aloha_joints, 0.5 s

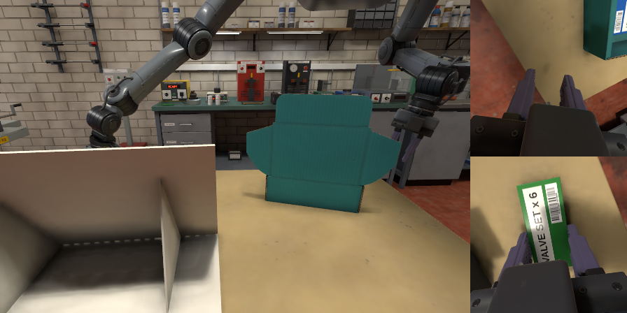R joints 11 38 21 26 -19 -43 80, 286 -748 18, -3 -31 -95, -99 11 0, 49. L joints -39 -6 8 119 -59 -72 26, 179 151 119, 3 -25 -97, -39 -90 22, 36. Torso joints 707. Base. Camera 903 -188 364, -92 -17 -36, -18 98 -1
[-0.674, -0.097, 0.133, 2.081, -1.037, -1.265, 0.456, 0.38, 0.189, 0.658, 0.359, 0.457, -0.323, -0.756, 1.405, 0.52, 0.707, 0.000, 0.000, 0.000]

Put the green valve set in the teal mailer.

[-0.675, -0.092, 0.129, 2.080, -1.031, -1.263, 0.455, 0.38, -0.045, 0.646, 0.471, 0.877, -0.540, -0.941, 1.617, 0.41, 0.708, 0.000, 0.000, 0.000]
